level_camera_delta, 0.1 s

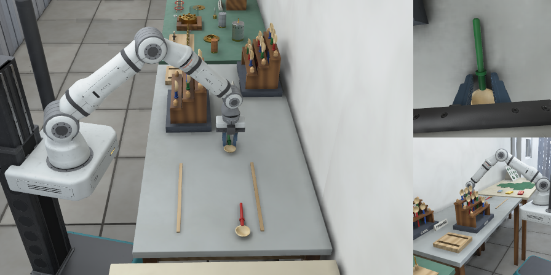R 93 1105 1428, 0 100 5, 100 0 2, 30. Base. Camera 1969, 0 60 80, 100 0 0

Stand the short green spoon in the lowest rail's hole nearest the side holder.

R500500500500500500470 B500500500
